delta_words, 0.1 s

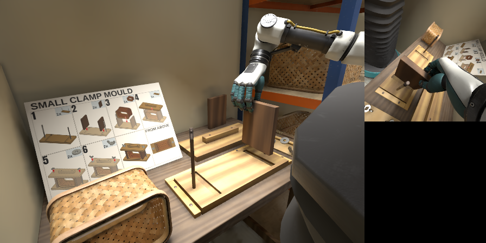R 217 189 591, 7 100 -4, -80 3 -60, 11, tips 19 38 125, 22 66 125, 3 63 123, -12 65 122, -28 80 109. Base. Camera 379, -2 36 93, 100 6 0

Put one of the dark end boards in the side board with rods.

R right 4 down 17 near 5 ccw 1 close 11t501531485i499484494m501486494r500500500l500500500 B500500500
